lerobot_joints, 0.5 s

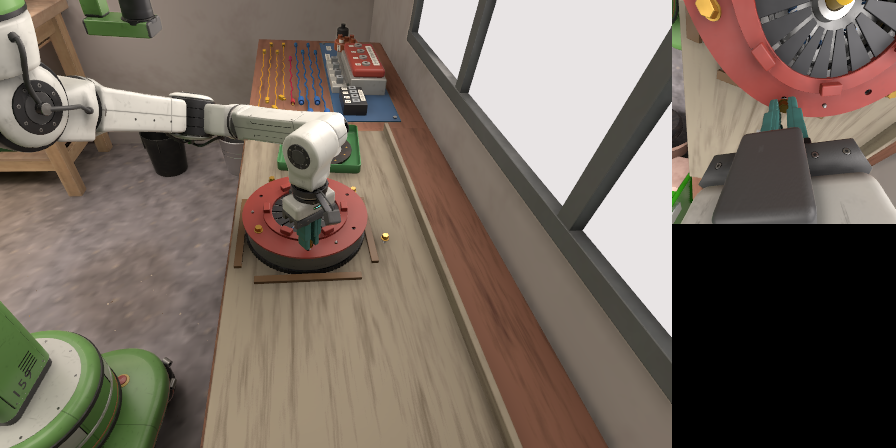R joints -76 62 87 110 -64 -102 -162, 711 117 124, 0 0 -100, 75 66 0, 13. Torso joints 544. Base. Camera 734 -451 696, 4 73 -68, 100 0 6
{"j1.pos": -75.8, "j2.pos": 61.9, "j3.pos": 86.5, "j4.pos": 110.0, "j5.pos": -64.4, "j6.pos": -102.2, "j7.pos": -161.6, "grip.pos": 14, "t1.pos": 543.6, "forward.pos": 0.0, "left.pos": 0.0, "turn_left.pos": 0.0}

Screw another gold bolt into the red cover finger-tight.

{"j1.pos": -76.2, "j2.pos": 61.2, "j3.pos": 87.4, "j4.pos": 109.5, "j5.pos": -63.3, "j6.pos": -101.5, "j7.pos": -161.0, "grip.pos": 8, "t1.pos": 543.6, "forward.pos": -0.1, "left.pos": 0.1, "turn_left.pos": 0.0}
